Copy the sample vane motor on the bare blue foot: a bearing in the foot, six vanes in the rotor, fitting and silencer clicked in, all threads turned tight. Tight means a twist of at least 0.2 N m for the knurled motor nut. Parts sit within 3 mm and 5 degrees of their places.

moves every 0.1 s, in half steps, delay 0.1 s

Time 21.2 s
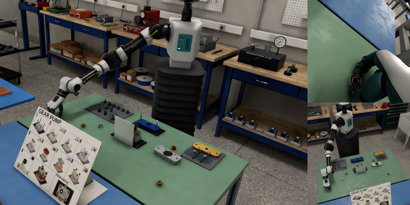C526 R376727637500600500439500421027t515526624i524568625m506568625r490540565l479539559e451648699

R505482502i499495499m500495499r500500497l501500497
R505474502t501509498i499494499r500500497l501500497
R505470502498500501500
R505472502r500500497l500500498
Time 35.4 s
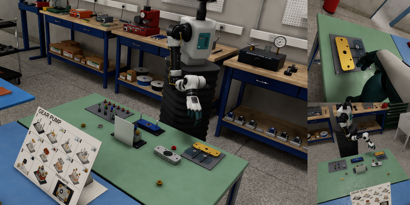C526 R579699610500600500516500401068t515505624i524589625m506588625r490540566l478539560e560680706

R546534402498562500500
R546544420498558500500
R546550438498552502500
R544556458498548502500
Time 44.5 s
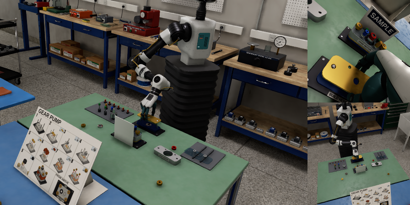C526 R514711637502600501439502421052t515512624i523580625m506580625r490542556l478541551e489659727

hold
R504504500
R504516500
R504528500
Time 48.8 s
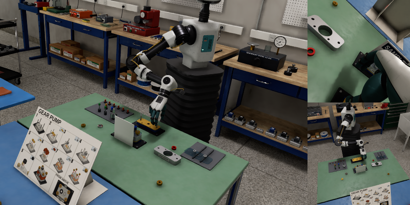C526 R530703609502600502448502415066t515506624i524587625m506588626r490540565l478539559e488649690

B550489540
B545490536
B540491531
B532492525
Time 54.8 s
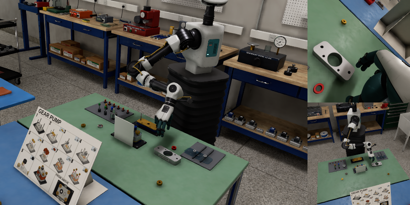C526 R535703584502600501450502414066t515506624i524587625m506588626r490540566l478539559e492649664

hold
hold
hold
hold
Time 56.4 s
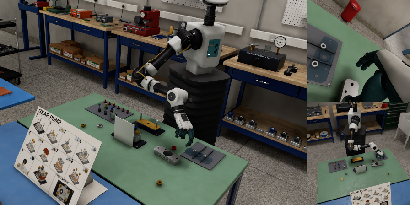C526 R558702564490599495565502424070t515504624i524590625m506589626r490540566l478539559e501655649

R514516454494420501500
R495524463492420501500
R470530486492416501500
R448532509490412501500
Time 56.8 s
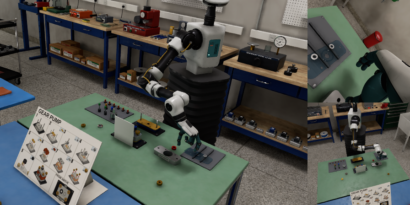C526 R562704555493599488592502461070t515504624i524590625m506589626r490540566l478539559e510657639

R434532527490408499500
R433530535490406497500
R434530539492406497500
R440528540495410495500
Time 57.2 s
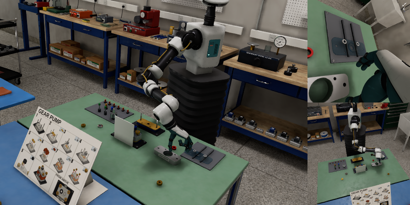C526 R551712557505598480597501526070t515504624i524590625m506589626r490540566l478539559e508652633

R449528535497422495500
R462524529498440498500
R477516519498464500500
hold
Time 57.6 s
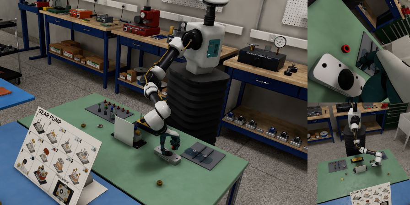C526 R541717563518597482571500570070t515504624i524590625m506589626r490540566l478539559e513652629

hold
hold
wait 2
R499496504
hold
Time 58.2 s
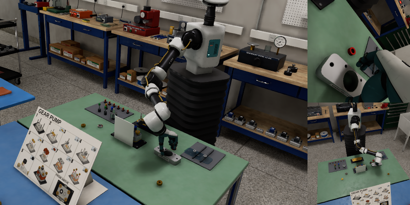C526 R540718564520597483566500575070t515504624i524590625m506589626r490540566l478539559e514653628

hold
R500496502
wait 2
R501502504500498500500
R501508506
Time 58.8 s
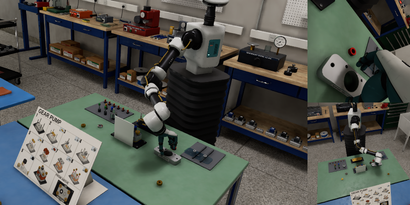C526 R540718564519597483566500575070t515504624i524590625m506589626r490540566l478539559e514653629

R501516508
R501520504
R502524502
R502522502
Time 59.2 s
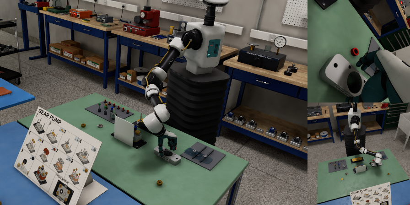C526 R540721565520597483566500575070t515504624i524590625m506589626r490540566l478539559e515654629

R502512502
R502502502
hold
hold
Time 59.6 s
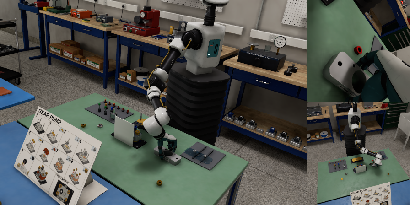C526 R540725565520597483566500575070t515504624i524590625m506589626r490540566l478539559e518655628

Rt500505500i500495500m500495500
hold
Rt500505500i500495500m500495500
Rt500505500i500495500m500495500
Rt500504500i500495500m500495500
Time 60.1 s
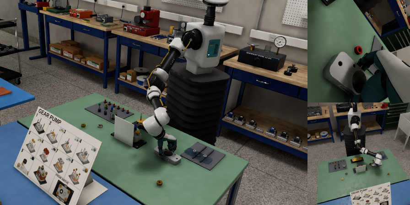C526 R540725565520597483566500575060t515509624i524584625m506584626r490540566l478539559e518655628

Rt500504500i500495500m500498500
Rt500504500i500501500m500500499
Rt500507500i500497500m500496499
Rt501515498i499493499m500491498r500500497l501500498
Rt501521497i499488499m500488498
R502488502l501501497
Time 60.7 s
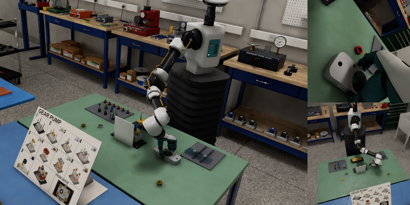C526 R540725565520597483566500575054t515513624i524582625m506582625r490540565l478539559e518655628

R502472502t501522497i499487499m499487498r500500497
R507462495500512500500t501522496l500500498
R514462484500536500500r500500497l500500498
R520470474500562500500
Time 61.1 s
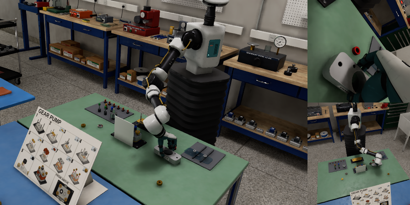C526 R540722564519597483567500574052t516513625i523581626m506581626r490540561l479540556e515654629

R525478465500578500500i499489498r500500497l500501498
R528484459500586500500
R530488456498588500500
R525490461498588500500i500489499m500489497r499501498l500501498
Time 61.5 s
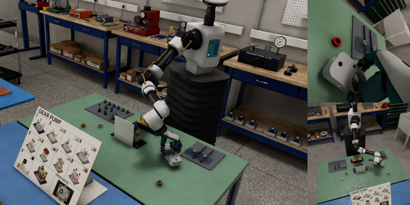C526 R544718558509597477593500536052t516513625i523581625m506581626r491540558l479541553e508651633

R518490468498590500500
R506494489498586500500
R492496511496580499500r500502499l500500499
R484496528496574499500
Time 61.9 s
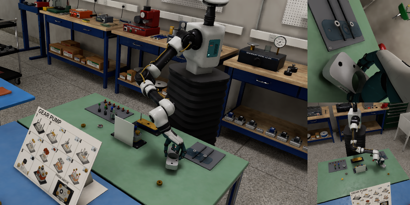C526 R546718551494597476598501479052t516513624i524581625m506581626r490541557l478542552e504653641

R483494536496572499500
R485496536498570500500
R485498538498572500500
R483498538498578502500
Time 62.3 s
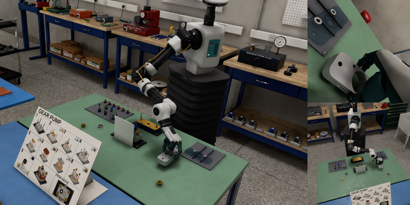C526 R543718557485597480580500440052t516513624i524581625m506581626r490543556l478542551e499654652

R480498540500584502500
R476498541500588502500
R481504536500574502500
R489522523500546502500
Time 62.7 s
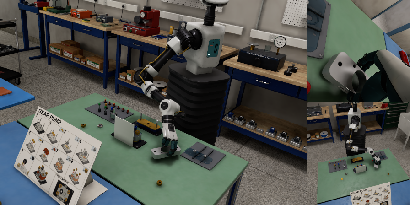C526 R538719565476597492534500406052t516513624i524581625m506581626r490543556l478542551e503661662

R497528510500520502500
R500518502
hold
R502496500
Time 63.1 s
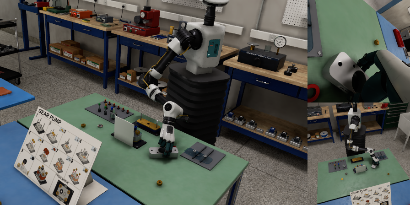C526 R536723568474597497513500401052t516513624i524581625m506581626r490543556l478542551e510667666

hold
hold
R502496500
R502500500
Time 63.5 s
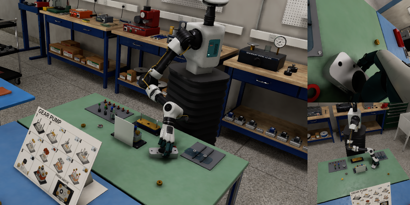C526 R536724568474597497513500401052t516513624i524581625m506581626r490543556l478542551e510667666

R502504500
R502504500
hold
hold
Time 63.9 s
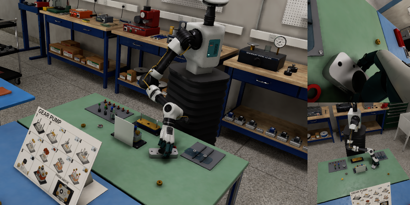C526 R536725568474597497513500401052t516513624i524581625m506581625r490543556l478542551e511668666

R502502500t500518497i499491499m500491498
Rt500507500i500497500m500496500
Rt500499500i500501500m500501500
Rt500497500i500503500m500503500
Rt500496500i500505500m500505500
Rt500491500i500510500m500510500r500499502l500499501
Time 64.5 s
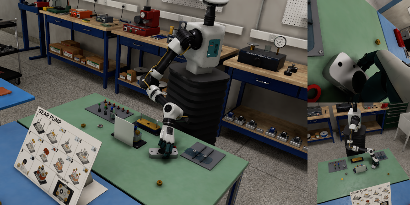C526 R536725568474597496513500401056t515511624i524582625m506582625r490543556l478542551e511668666

Rt500493500i500507500m500507500r500498506l501498505
Rt500496500i500503500m500504500r500499505l500499504
R502496500500500498500r500499503l500499503
R498494500502500486500r500498503l501498503
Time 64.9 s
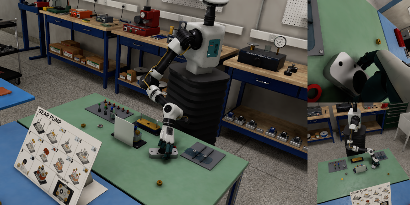C526 R536725568474597497513500401072t515503625i524590625m506590626r490541561l478540555e511668666

R494492499504500474500t500501500r500498504l501499503
R492492501505500464500r500499503
R494492501505502462500r500500502
R496492501504502472500r500501501l500500501
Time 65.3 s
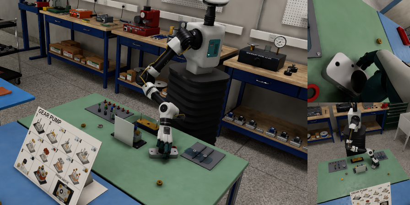C526 R535725568488599498513500401071t515504624i524590626m506590626r490539564l479539558e503661664

Rr500501501l500500501
Rr500501501l500500501
hold
hold
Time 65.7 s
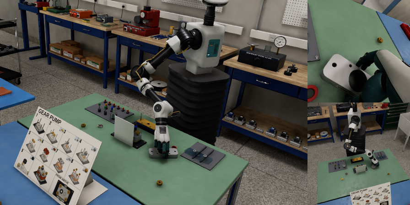C526 R535724568500600500512500401071t515504624i524590626m506590626r490540566l478539559e497655662

hold
hold
R502498498
hold
hold
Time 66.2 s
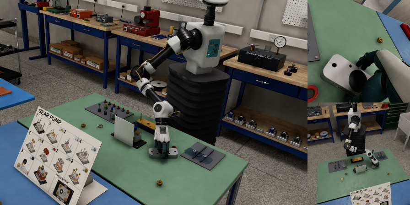C526 R535724568500600500512500401071t515504624i524590626m506590626r490540566l478539559e497655662

hold
Rt500505500i500496500m500495500
hold
Ri500496500m500495500
Rt500504500i500495500m500495500
Rt500504500m500495500
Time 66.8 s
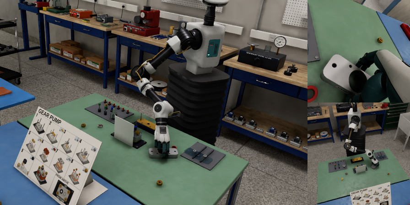C526 R535724568500600500512500401062t515508624i524586626m506586626r490540566l478539559e497655662

Rt500504500i500495500m500495500
Rt500504500i500495500m500499500
R502498500t500502500i500499500m500498499
Rt500511499i499496499m500494498r500500498l501501499
Rt501519498i499492499m500490498r500500497l501500497
R502488500t501522497i499490499m500489498
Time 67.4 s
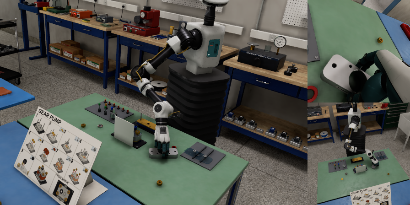C526 R535724568500600500512500401054t515512624i524581625m506581625r490540565l479539559e497655662

R502472500t501522496i499488499m500488498r500500497l501500497
R508448497500498500500t501522496m500487497r500500497
R519428491500494500500l500500498
R537408483500490500500r500500497l500500498
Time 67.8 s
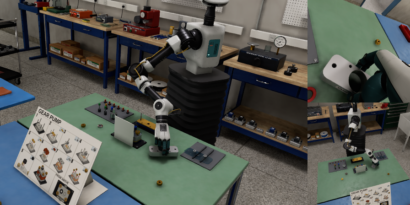C526 R535719568500600500513500401052t515513624i523581625m507581625r490540561l479539555e494651661

R554394475500488500500
R562396472500486500500m499488498r500501497l500501498
R558414476500486500500
R542442486500490500500
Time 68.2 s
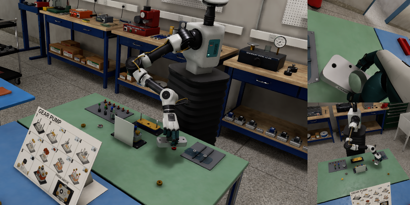C526 R545701563500600500521500402052t515513624i523581625m506581625r491541558l479540553e488638650

R523468493r499501498l500501499
hold
hold
Rm500488497r500502499l500501499
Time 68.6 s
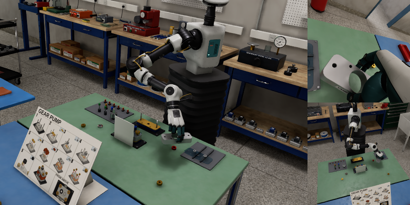C526 R549696562500600500524500403052t515513624i523581625m506581626r490542556l478541552e489637646

hold
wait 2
R506496501
hold
hold
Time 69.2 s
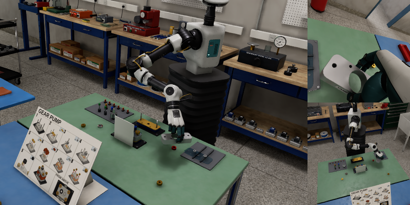C526 R549696562500600500524500403052t515513624i523581625m506580626r490543556l478542551e490638647

hold
B499501498
B498503490
B495507479
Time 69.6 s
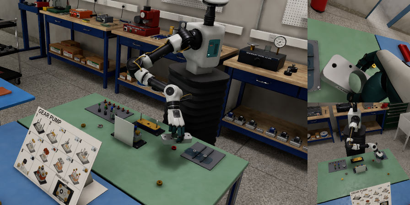C526 R549696562500600500524500403052t515513624i523581625m506580626r490543556l478542551e490639647

B492511467
B489515456
B487518445
B485521436
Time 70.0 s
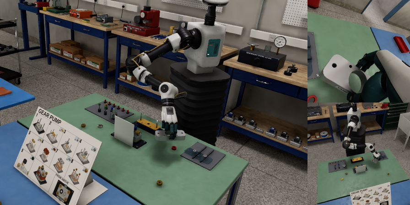C526 R539696571500600500515500401052t515513624i523581625m506580626r490543556l478542551e488639661

R502494502 B483523429
B482526424
B481527421
B481528418
